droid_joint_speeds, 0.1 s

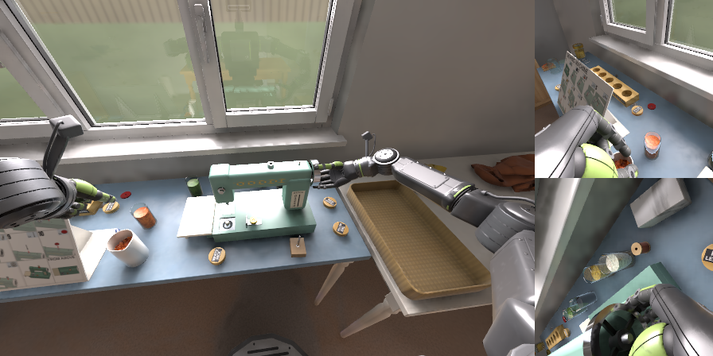R joints 68 55 -77 69 140 -56 63, 576 -225 211, 0 100 2, 50 1 -87, 87, tips 15 -7 124, 21 94 125, 4 96 125, -13 88 122, -27 87 109. L joints 80 73 -62 140 54 -110 133, 420 322 322, 48 -17 -86, -34 -94 0, 2, tips 15 -34 124, 16 -60 125, 7 -43 74, -10 -40 66, -21 -39 59. Torso joints 420. Base. Camera 106 -10 635, 73 -8 -68, -11 -99 0

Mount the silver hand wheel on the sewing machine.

[0.00, -0.01, 0.00, -0.01, 0.00, 0.00, 0.00, 0.05, -0.003, -0.014, -0.013, 0.003, 0.026, 0.000, 0.001, 0.026, 0.000, -0.004, 0.032, 0.000, 0.000, 0.000, 0.000, 0.00, -0.01, 0.00, -0.01, 0.00, 0.00, 0.00, 0.98, 0.000, 0.000, 0.000, 0.000, 0.000, 0.000, 0.000, 0.000, 0.000, 0.000, 0.000, 0.000, 0.000, 0.000, 0.000, 0.000, 0.000, 0.000, 0.00]
